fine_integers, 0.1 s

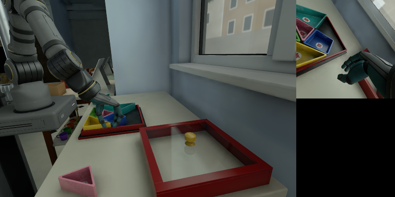R 390 -234 873, -8 -3 -100, 95 30 -9, 18, tips 13 24 104, 18 54 105, 4 54 105. Base. Camera 447 -692 1089, 16 94 -29, 98 -18 -5
39038,-23411,87329,-18258,-24985,1136,1771,1287,2405,10443,1775,5437,10532,381,5434,10490,0,0,0

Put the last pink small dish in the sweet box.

38991,-23480,87329,-18249,-24983,1102,1778,1217,2451,10485,1778,5431,10534,383,5441,10487,-1074,-4740,0
